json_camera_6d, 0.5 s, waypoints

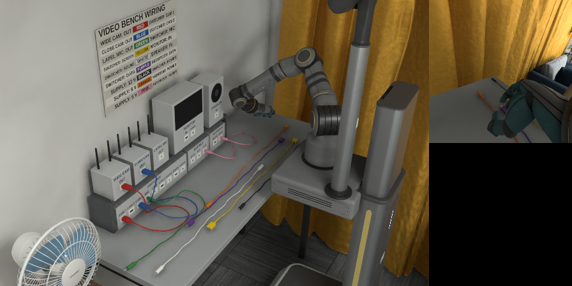R 210 -117 2221, 6 38 92, 100 4 -8, 12, tips 14 22 90, 14 56 91, 6 36 62. Base. Camera 1174, 0 -85 -52
{"arm": {"position": [0.210, -0.117, 2.221], "rotation": [0.065, -0.926, 0.372, 0.996, 0.037, -0.082], "gripper": 0.012, "thumb": [0.014, 0.022, 0.090], "index": [0.014, 0.056, 0.091], "middle": [0.006, 0.036, 0.062]}, "base": [0.000, 0.000, 0.000]}

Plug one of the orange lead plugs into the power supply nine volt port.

{"arm": {"position": [0.315, -0.082, 2.338], "rotation": [0.426, -0.872, 0.241, 0.840, 0.282, -0.464], "gripper": 0.012, "thumb": [0.014, 0.022, 0.090], "index": [0.014, 0.056, 0.091], "middle": [0.006, 0.036, 0.062]}, "base": [0.000, 0.000, 0.000]}
